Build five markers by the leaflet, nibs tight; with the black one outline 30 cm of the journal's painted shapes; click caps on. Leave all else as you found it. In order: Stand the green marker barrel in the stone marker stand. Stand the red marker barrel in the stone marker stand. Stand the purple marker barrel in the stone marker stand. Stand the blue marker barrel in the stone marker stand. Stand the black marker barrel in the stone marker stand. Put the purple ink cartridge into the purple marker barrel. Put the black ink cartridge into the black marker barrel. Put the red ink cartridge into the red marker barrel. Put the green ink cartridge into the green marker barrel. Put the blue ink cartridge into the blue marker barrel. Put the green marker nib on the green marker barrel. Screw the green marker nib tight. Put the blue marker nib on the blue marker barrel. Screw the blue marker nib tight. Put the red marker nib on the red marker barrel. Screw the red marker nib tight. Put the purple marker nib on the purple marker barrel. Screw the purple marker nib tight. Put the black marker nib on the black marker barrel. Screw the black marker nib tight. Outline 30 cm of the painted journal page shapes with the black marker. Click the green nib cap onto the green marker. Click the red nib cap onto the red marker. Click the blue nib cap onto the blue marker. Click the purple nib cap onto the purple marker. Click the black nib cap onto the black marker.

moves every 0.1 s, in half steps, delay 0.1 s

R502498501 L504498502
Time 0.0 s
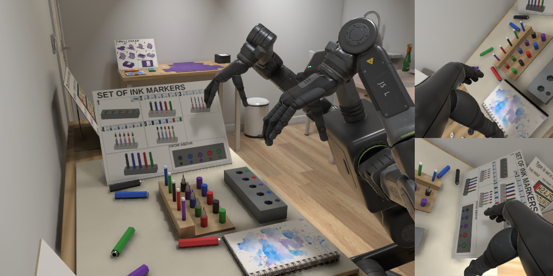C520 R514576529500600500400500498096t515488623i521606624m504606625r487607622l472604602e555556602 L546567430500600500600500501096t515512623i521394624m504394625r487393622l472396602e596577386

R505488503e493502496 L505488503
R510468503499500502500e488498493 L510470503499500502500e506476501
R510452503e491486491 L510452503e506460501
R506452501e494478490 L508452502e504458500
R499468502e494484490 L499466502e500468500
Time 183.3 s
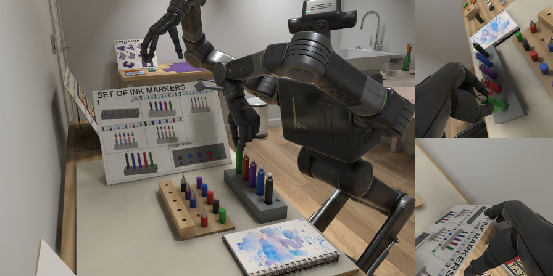C520 R465541547500600500419500441096t515488623i521606624m504606625r487607622l472604602e491547617 L522600500500600500458500591004t515467625i516440626m506456573r490460565l479461559e558531465

L502498501500516500500t501483494i502517493m500500497r500500497l501499497
L503498499500540500500m500500497r500500497
L503496499499570502500t502483494m500500497l500500498
L503496499501594503500i503516494m500500497r500500497l500500498
L503498499502608501500
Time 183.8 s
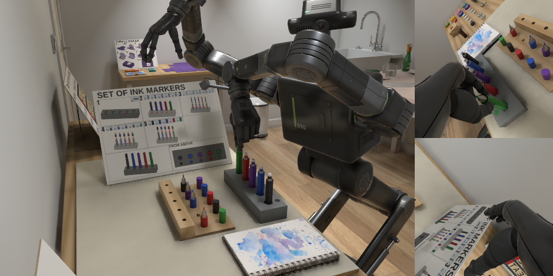C520 R465541547500600500419500441096t515488623i521606624m504606625r487607622l472604602e491547617 L522600500500600500491500600003t516467624i516441625m507456569r491460561l479460555e559530463

L503498499500614500500m500500497r500500497l500499498e537496433
L503498499499614502500
L503498499499614502500m500500497r499499498l500499498
L503498499500614500500e551530407
L504498500500614500500
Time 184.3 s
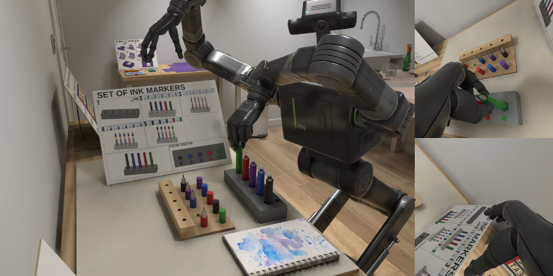C520 R465541547500600500419500441096t515488623i521606624m504606625r487607622l472604602e491547616 L521600500500600500578500562003t516467624i516441625m507456565r490459557l479459552e569531446

L504498500502614501500t501484495m500499498r500499499l500499499e561554406
L503498499502610501500
L501498498502608501500
L501498498502600501500t501483494r500498499
L501498498502594501500e522556464
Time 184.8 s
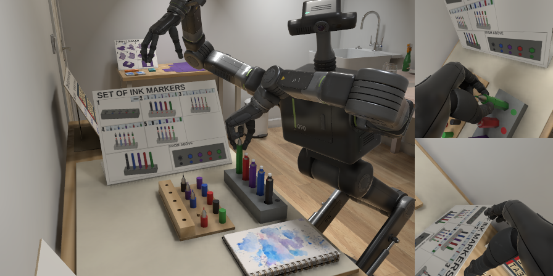C520 R465541547500600500419500441096t515488623i521606624m504606625r487607622l472604602e491547616 L522600500500600499596500471004t516467624i516441625m507455562r490458556l478458551e582544425

L501498498503592499500e505564475
L503498499501590498500e477596487
L503500499501594498500e459612500
L503500499501602498500
L501500498502606501500
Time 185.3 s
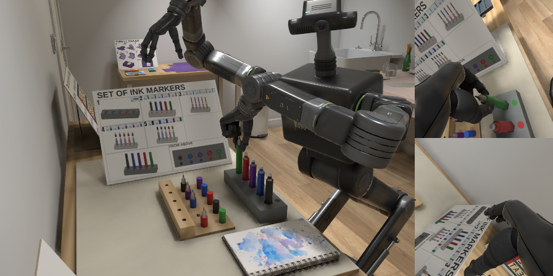C520 R465541547500600500419500441096t515488623i521606624m504606625r487607622l472604602e491547617 L522600500500600500545500411004t516467624i516441625m507455562r490457556l478458551e581565419

L502498501502598501500
L502498501500588500500
L504498500499580502500e447500546
L503498499499572502500
L503498499500564500500e461488542
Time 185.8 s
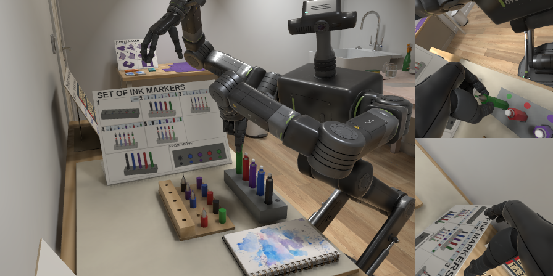C520 R465541547500600500419500441096t515488623i521606624m504606625r487607622l472604602e491547617 L522600500500600501468501405004t517467624i516441625m507455562r490457556l478458551e567574429

L502498501500558500500
L503498499497550501500e471480536
L503498499497538501500e479474525
L501498498498522499500t497484495
L501498498500508500500
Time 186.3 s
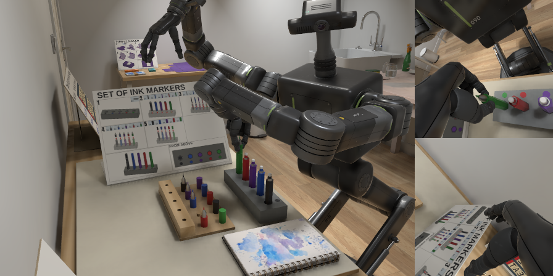C520 R465541547500600500419500441096t515488623i521606624m504606625r487607622l472604602e491547617 L522600500500600500431500427003t519466624i516440626m507455562r490457556l478458551e560570437

hold
Lt496485495
Lt496487496i502515495
Lt498495498i501506498
Lt501500500i500499500
Lt500501500i500499500
Lt500502500i500499500
Lt499503500i500499500
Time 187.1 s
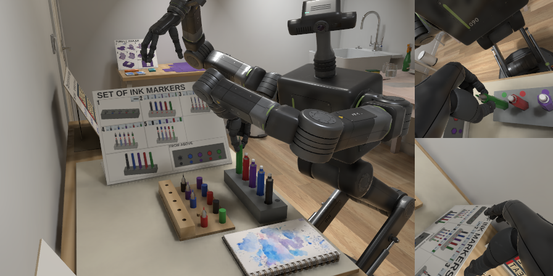C520 R465541547500600500419500441096t515488623i521606624m504606625r487607622l472604602e491547616 L522600500500600500430500428005t520467624i515438626m507455562r490457556l478458551e559569438

Lt499505500i500496500m500500501
Lt498505500i500495499m500500502r500501502l500501501
Lt497504500m500501507r500502506l501502505
Lt497502500i500499500m500501505r500502504l500502504
Lt498501500i500499500m500502508r500502507l501501506
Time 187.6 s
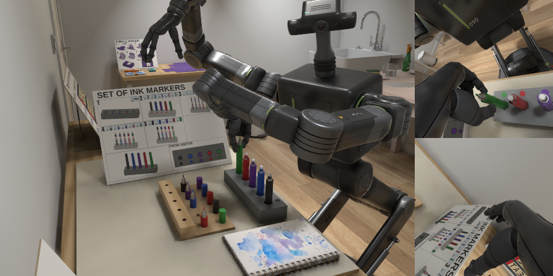C520 R465541547500600500419500441096t515488623i521606624m504606625r487607622l472604602e491547616 L522600500500600500430500429013t518473624i515433625m507455565r490458558l478459552e559569438

L503490499t499501500m499500505l500501504
L503476499t499501500m499500505r500501505l501501504
L503460499500494500500t499501500l500500502
L500450496500486500500m500500502e505468498
L494448490500478500500
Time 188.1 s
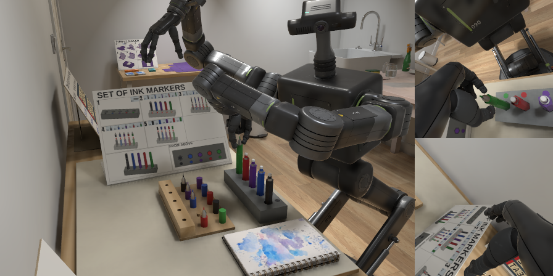C520 R465541547500600500419500441096t515488623i521606624m504606625r487607622l472604602e491547616 L522596500500600500431500428015t515474624i515432625m506457573r490460566l479461559e559567438

L488450484500468500500
L481462476500462500500
L474476465500460500500
L468492459500460500500
L466502458499460502500e520496479
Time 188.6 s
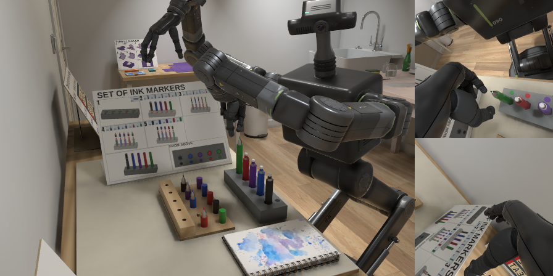C520 R465541547500600500419500441096t515488623i521606624m504606625r487607622l472604602e491547616 L517586495500600500453500412015t515474624i515432625m506457574r490460566l478461560e563561435

L465512460499460502500e520500479
L465516460499460502500e520504481
L467522461502460501500e518512480
L468524462502460501500e518510480
L468526462500460500500
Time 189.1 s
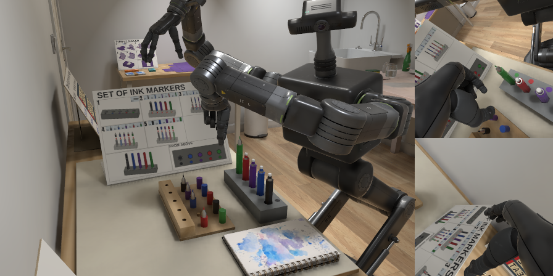C520 R465541547500600500419500441096t515488623i521606624m504606625r487607622l472604602e491547617 L508589485500600500486500401015t515474624i515432625m506457574r490460566l478461560e568562430

L468526462499460502500
L470528463499460502500
L472530464500462500500
L473532467500462500500
L471534466499460502500
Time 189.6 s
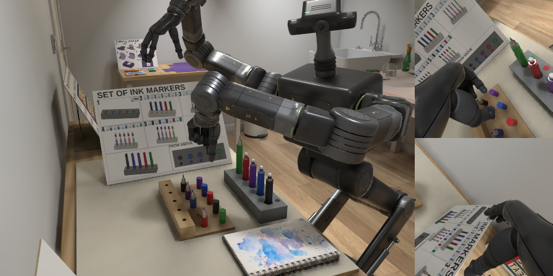C520 R465541547500600500419500441096t515488623i521606624m504606625r487607622l472604602e491547617 L499597476500600500521500402015t515474624i515432625m506457574r490460566l478461560e572565426

L473534467499460502500e517508486
L474536468499460502500e516506488
L475536470499462502500e512508491
L479538472502462501500e512510491
L481538476502466501500
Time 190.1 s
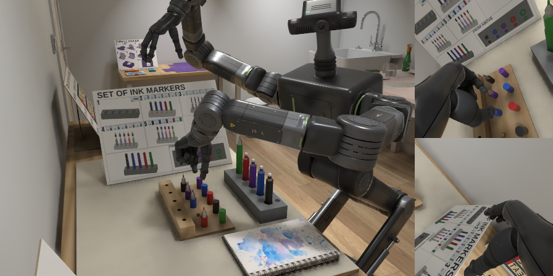C520 R465541547500600500419500441096t515488623i521606624m504606625r487607622l472604602e491547617 L492606467500600500553500415015t515474624i515432625m506457574r490460566l478461560e575568423

L486536483499472502500
L494536490499480502500
L500530496
L503520499
L502506501500500500500
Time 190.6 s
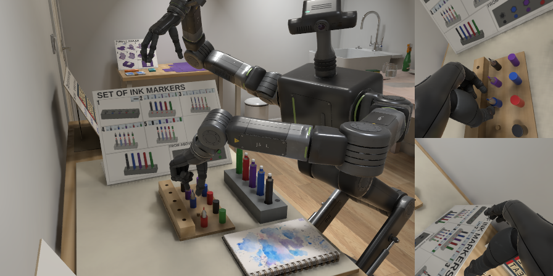C520 R465541547500600500419500441096t515488623i521606624m504606625r487607622l472604602e491547617 L488616463500600500570500429015t515474624i515432625m506457574r490460566l478461560e577571421

hold
hold
L503512499
L503524499t500497500i500502500
L503530499t500492500i500507500
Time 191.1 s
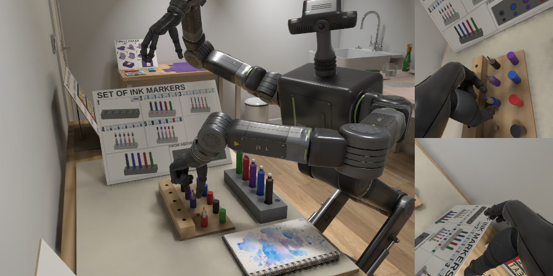C520 R465541547500600500419500441096t515488623i521606624m504606625r487607622l472604602e491547617 L488617464500600500570500429015t515474624i515432625m506457574r490460566l478461560e577572421

L502522501t500489500i500511500
L502512501t500499500i500503500
Lt501494498i501506498m500500499r500499499l500500499
L503500499t502487496i502511496m500500497r500500497l501500497
L503500499t502482494i502515495
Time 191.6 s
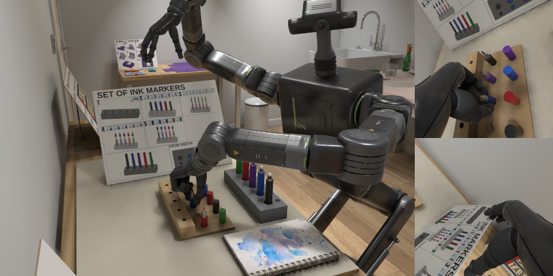C520 R465541547500600500419500441096t515488623i521606624m504606625r487607622l472604602e491547617 L488623464500600500570500429006t515468624i516438625m506457574r490460566l478461559e577575421

Lm500500497r500500497
Lm500500497r500500497l501500498
Lm500500497r500500497l500500498
L502490501i502515495m500500497r500500497l500500498
L502478501m500500497r500500497l500500498
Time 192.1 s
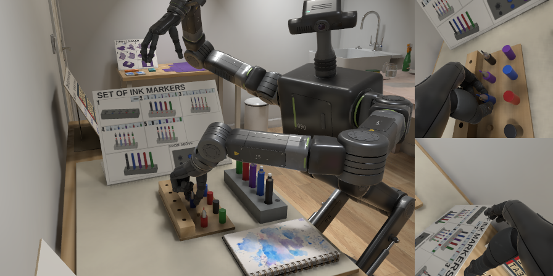C520 R465541547500600500419500441096t515488623i521606624m504606625r487607622l472604602e491547617 L488623463500600500570500429003t515466624i515439625m506456570r490460561l479461555e577575421

L506462501500496500500
L518454501500486500500t501485495m500500497r500499498l500499498e516464491
L531450501500476500500
L545448502499468502500m500500497r499499498l500499498
L555450503500464500500
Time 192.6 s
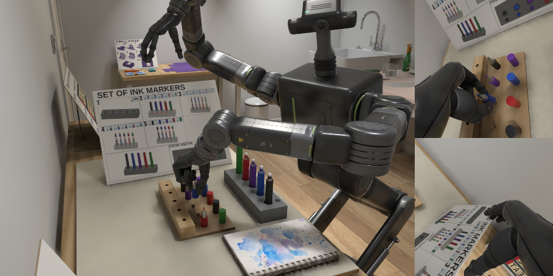C520 R465541547500600500419500441096t515488623i521606624m504606625r487607622l472604602e491547617 L491614464500600500576500435003t515466624i515439625m506456566r491459558l479460553e581568419

L560450503500462500500
L563454505500462500500m500499499r500498499l500499499
L564456503500460500500
L566458504501460498500e552450492
L566458504501460498500
